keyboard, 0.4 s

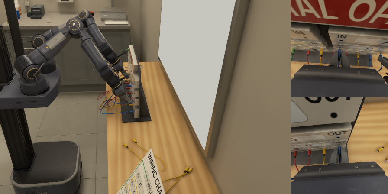R -64 816 1326, 57 82 8, 14 0 -99, 10. L -92 755 1523, 57 82 8, 14 1 -99, 11. Base. Camera 950, 2 51 86, 100 -4 0

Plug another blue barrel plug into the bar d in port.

R> d7 w1 x10 L> d13 r2 w2 x10
